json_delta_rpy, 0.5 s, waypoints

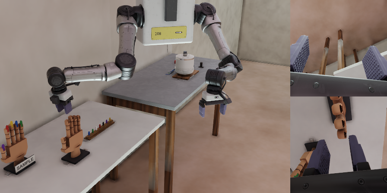R 386 -612 1063, -14 15 -98, 71 71 1, 36. L 576 53 1051, 0 0 -100, 0 -100 0, 94. Camera 1875 -636 1719, -89 25 -38, 27 96 0

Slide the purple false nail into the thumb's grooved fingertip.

{"right": {"position": {"x": -138.6, "y": 105.3, "z": -74.8}, "rotation": {"roll": 0.1, "pitch": 0.2, "yaw": 0.0}, "grip": 0.19}, "left": {"position": {"x": -0.1, "y": 0.2, "z": 0.0}, "rotation": {"roll": 0.0, "pitch": 0.0, "yaw": 0.1}}}
